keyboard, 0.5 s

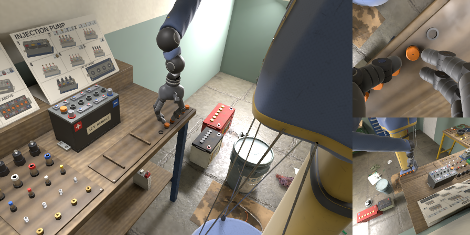R 23 682 889, -4 100 -1, -98 -4 -22, 28, tips 0 -26 176, 15 24 177, -15 24 178. Base. Camera 1565, 5 61 79, 100 -9 0

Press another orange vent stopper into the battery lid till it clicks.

> d1 f27 s5 x1
